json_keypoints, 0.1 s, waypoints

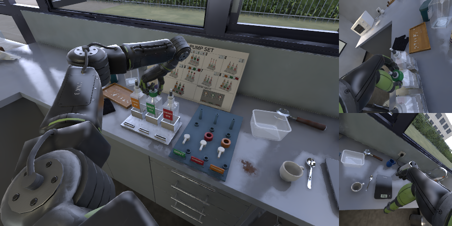R 585 -108 371, 0 0 -100, 100 0 0, 96, tips 15 -12 123, 21 106 124, 4 106 125, -13 107 122, -28 104 102. L 433 562 175, 0 1 -100, 64 -76 -1, 32, tips 15 -23 124, 24 -70 126, 6 -70 125, -10 -41 66, -21 -40 59. Base. Head 48 41. Camera 81 65 578, 50 56 -66, 74 -67 0
{"right": {"points": [585.4, -107.4, 491.5, 527.0, -107.7, 371.6, 643.0, -107.6, 371.3], "thumb": [15.0, -12.0, 123.1], "index": [21.1, 105.6, 124.2], "middle": [4.0, 106.3, 125.3], "ring": [-12.5, 106.7, 121.6], "little": [-28.1, 104.4, 102.2]}, "left": {"points": [432.6, 561.0, 295.2, 449.1, 542.1, 175.1, 415.9, 581.6, 175.4], "thumb": [15.3, -23.1, 124.5], "index": [23.8, -69.6, 125.5], "middle": [5.9, -70.0, 125.2], "ring": [-9.7, -40.5, 65.7], "little": [-20.9, -39.5, 59.0]}, "base": [0.0, 0.0, 0.000], "head": [0.840, 0.712]}

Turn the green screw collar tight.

{"right": {"points": [584.8, -107.4, 491.8, 526.5, -107.5, 371.9, 642.5, -107.5, 371.7]}, "left": {"points": [430.7, 562.1, 294.7, 436.2, 546.5, 174.6, 425.5, 579.1, 174.8], "thumb": [18.3, -59.1, 110.5], "index": [21.8, -51.6, 119.5], "middle": [5.9, -53.0, 118.2], "ring": [-9.8, -40.5, 62.5], "little": [-21.0, -39.5, 56.8]}, "base": [-0.3, -0.2, -0.001], "head": [0.825, 0.714]}
